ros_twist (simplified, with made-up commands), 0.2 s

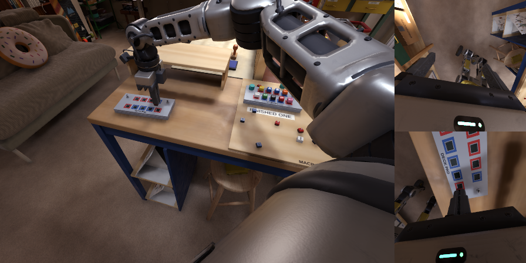R 575 -193 70, 0 0 -100, 70 -71 0, 2. L 290 340 315, 0 0 -100, 30 -96 0, 110. Base. Head -34 49. Camera 104 -44 439, 55 -37 -75, -56 -83 0

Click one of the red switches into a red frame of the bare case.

right_twist: {linear: {x: 0.002, y: -0.002, z: -0.003}, angular: {x: 0.00, y: 0.00, z: 0.00}}
right_gripper: {position: 0.000}
left_twist: {linear: {x: 0.000, y: 0.000, z: 0.000}, angular: {x: 0.00, y: 0.00, z: 0.00}}
left_gripper: {position: 0.110}
cmd_vel: {linear: {x: 0.000, y: 0.000}, angular: {z: 0.00}}
head: {pan: 0.00, tilt: 0.00}
